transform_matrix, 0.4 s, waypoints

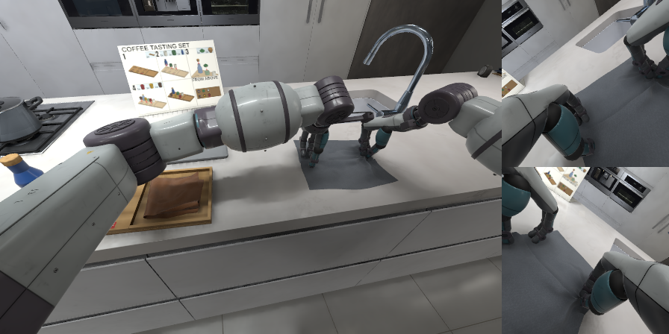R 778 -406 940, -1 0 -100, 93 35 -1, 0, tips 19 50 153, 26 63 154, 5 59 153. L 748 -201 943, -11 0 -99, -99 0 11, 37, tips 21 -28 153, 29 -84 154, 6 -87 154. Base. Head 0 42. Camera 228 1 1363, 75 0 -67, 0 -100 0
right matrix: -0.355 0.935 -0.008 0.778 0.935 0.355 -0.002 -0.406 0.001 -0.008 -1.000 0.940; gripper: 0.000; thumb: 0.019 0.050 0.153; index: 0.026 0.063 0.154; middle: 0.005 0.059 0.153
left matrix: -0.001 -0.993 -0.115 0.748 -1.000 0.001 -0.003 -0.201 0.004 0.115 -0.993 0.943; gripper: 0.037; thumb: 0.021 -0.028 0.153; index: 0.029 -0.084 0.154; middle: 0.006 -0.087 0.154
base: 0.000 0.000 0.000
head: -0.002 0.732

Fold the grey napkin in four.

right matrix: -0.355 0.935 -0.014 0.778 0.935 0.355 -0.003 -0.408 0.002 -0.014 -1.000 0.935; thumb: 0.024 0.077 0.141; index: 0.029 0.045 0.146; middle: 0.007 0.051 0.149
left matrix: -0.002 -0.998 -0.058 0.770 -1.000 0.002 0.002 -0.200 -0.002 0.058 -0.998 0.935; gripper: 0.043; thumb: 0.022 -0.028 0.153; index: 0.030 -0.091 0.155; middle: 0.006 -0.090 0.155
